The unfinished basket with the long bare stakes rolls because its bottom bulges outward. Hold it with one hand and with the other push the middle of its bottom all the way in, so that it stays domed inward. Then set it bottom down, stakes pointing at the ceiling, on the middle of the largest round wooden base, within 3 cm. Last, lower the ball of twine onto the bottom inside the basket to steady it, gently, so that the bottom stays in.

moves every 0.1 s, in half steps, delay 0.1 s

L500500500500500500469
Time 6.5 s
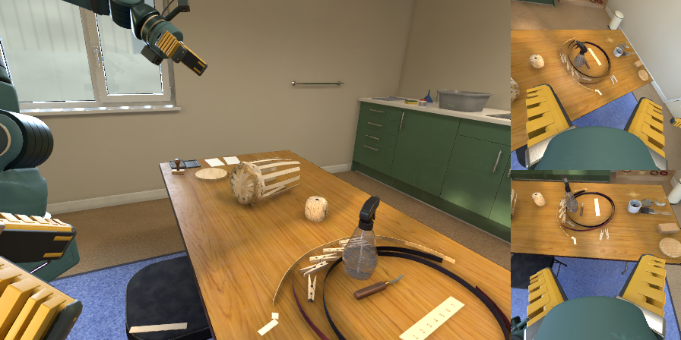C520 R466535297571560537554488416087e369449276 L470495415576559474484478404087e351450413

L498510515499496502500
L495528541500488504500
L490544566498480508500
L487554583499474511500
L487560592499472511500
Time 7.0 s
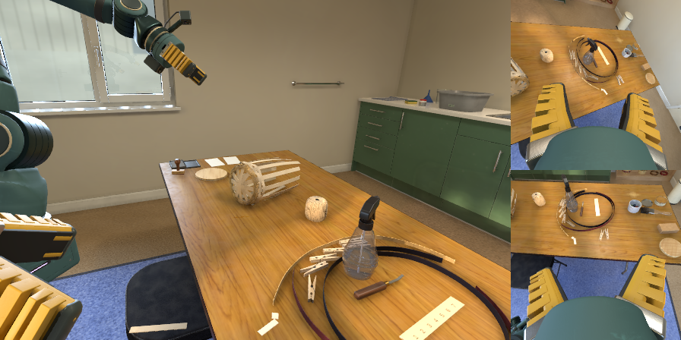C520 R466535297571560537554489416087e369449276 L468502425576562481495476403061e352449413

L489562593499472511500
L487562592499472511500
L486562593500472512500
L486562593499470513500
L487562592498470512500
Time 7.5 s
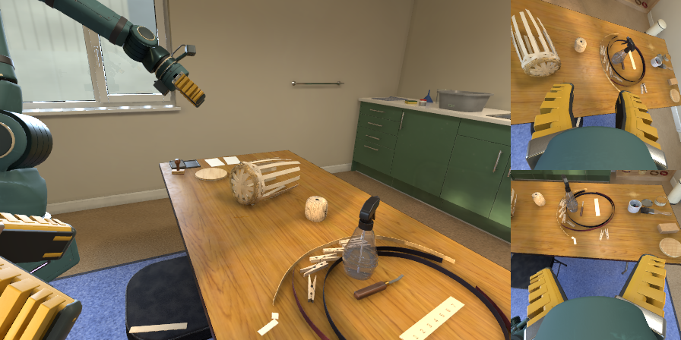C520 R466535297571560537554489416087e369449276 L465519451572570500523476406057e361447415

L488560590499472511500
L488560590499472511500
L487562592500472512500
L488562594500472512500
L489562593499472511500
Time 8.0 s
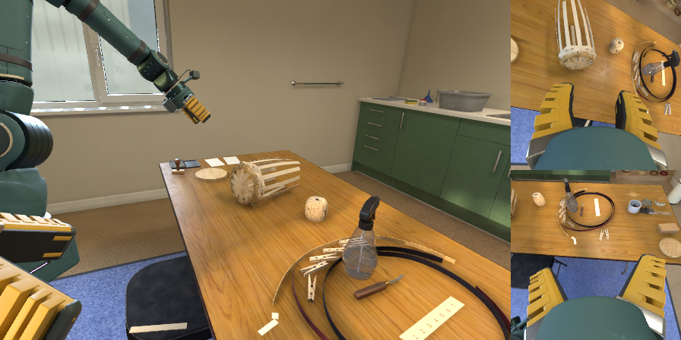C520 R466535297571560537554489416087e369449276 L461536476562577516550478416057e378447422

L488562590499472511500
L488560590499472511500
L488558590499472511500
L487560592500470512500e629554516
L487562592500472512500e617568525
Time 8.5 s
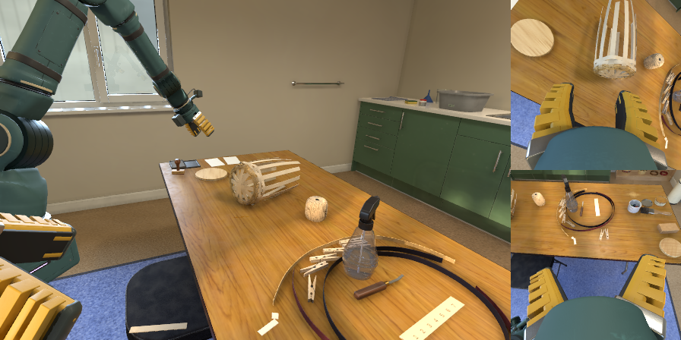C520 R466535297571560537554489416087e369449276 L457552501547583529572483433057e408454428

L489562593499472511500
L488564594499470511500
L488562590499472511500
L488562590499472511500
L490560591499472511500
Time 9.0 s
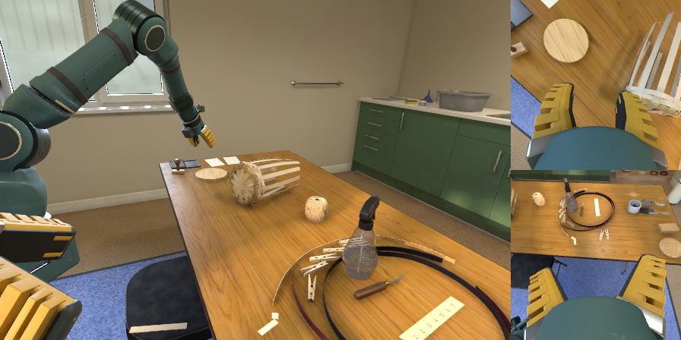C520 R466535297571560537554488416087e369449276 L453569527529588538588491454057e435476437

L490560591499472511500
L490566591499472509500
L493570586500476507500
L497574574500484507500
L502578565500490504500
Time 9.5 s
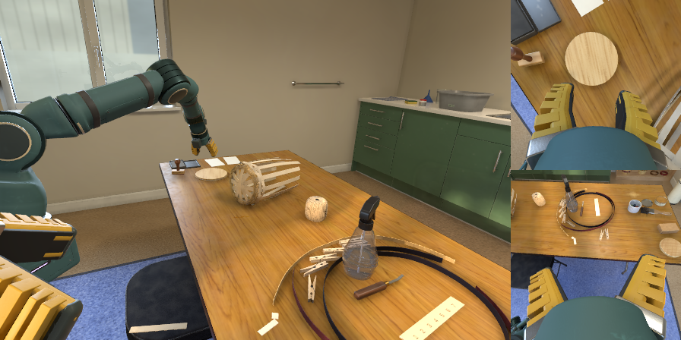C520 R466535297571560537554489416087e369449276 L451587551511591541597499476057e444507451

L507566548
L506546529501498498500
L505526515
L503512506
L502506504
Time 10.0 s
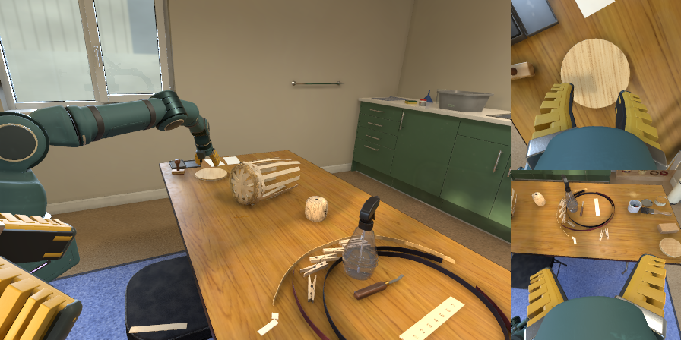C520 R466535297571560537554489416087e369449276 L452600560508591541598500480057e439527461

hold
hold
L499502502
L501522510
L502544517
L502552520
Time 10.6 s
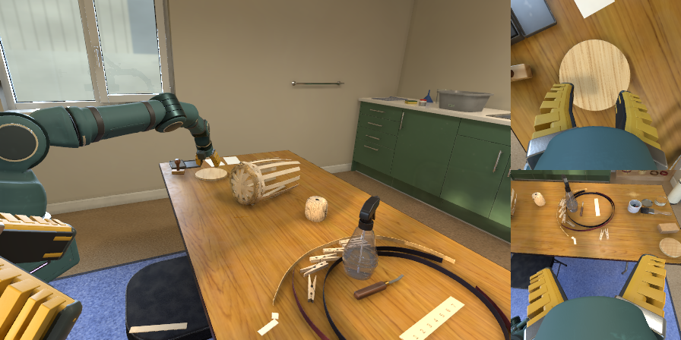C520 R466535297571560537554489416087e369449276 L452602561509591541598500480057e438530462

L501546519
L500538512e476552509
L500528500e498534496
L497516477e533496478
L492508454
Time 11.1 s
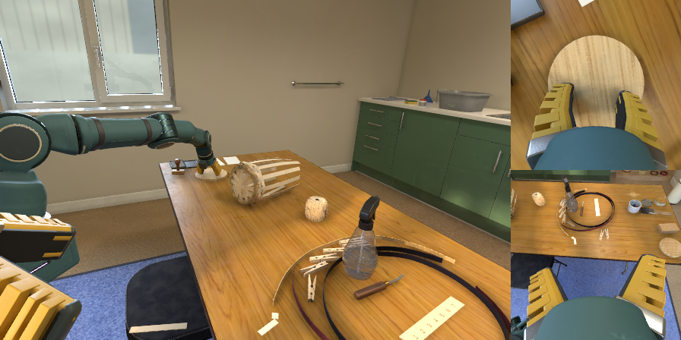C520 R466535297571560537554488416087e369449276 L452614565509591541598500480058e432544466

L489508438
L487508430
L484508427
L486508428
L487508426
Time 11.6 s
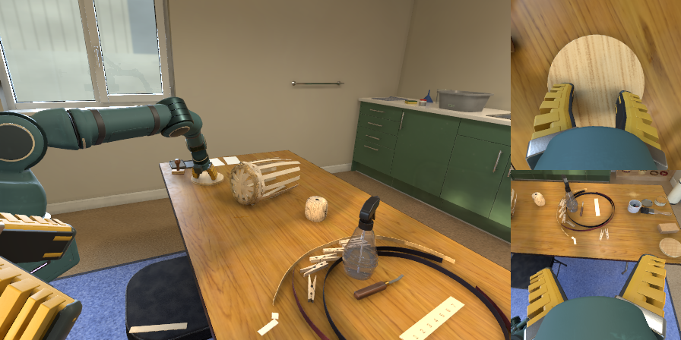C520 R466535297571560537554488416087e369449276 L449614550509590542598500480058e446530455

L487508426e523452467
L486508428e520458470
L488508433
L491508444
L493508459
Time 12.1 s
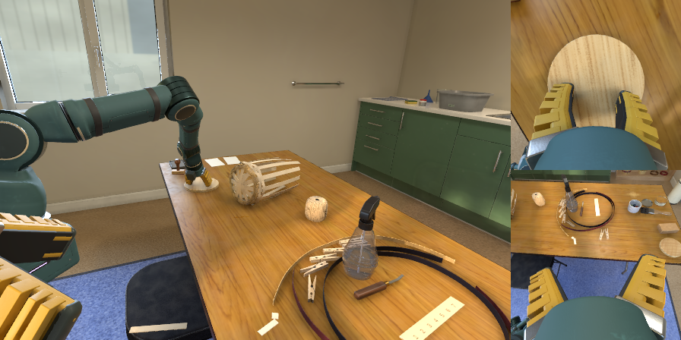C520 R466535297571560537554489416087e369449276 L445614532509590542598500480058e451516447

L497508477
hold
hold
R501512526504496498460 L507476492
R502524557507494495460 L513442489
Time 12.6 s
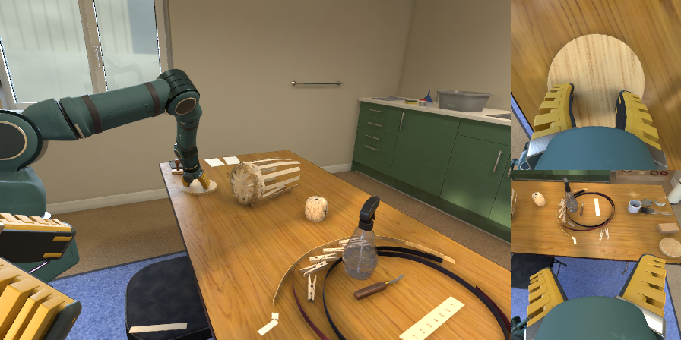C520 R466535297571560537554489416087e369449276 L444614527509590542598500480058e452513445

R504536581509490492460 L524412486500506504500e506438462
R505542593511488488500 L534404480499514506500e510440450
R506544598514488487460 L543402476499518509500
R503544599513488489460 L547404474499520511500
R503544599513488489460 L552404470499522511500
